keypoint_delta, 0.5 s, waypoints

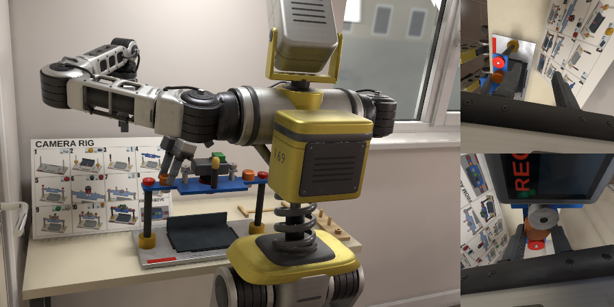R -144 444 1130, -28 94 -19, 58 0 -81, 37. L -278 316 1185, 0 100 0, -34 0 94, 50. Base. Camera 668, 2 30 95, 100 -8 0

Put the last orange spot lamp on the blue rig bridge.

R500502500491500512509500488 L500500500 B500500500
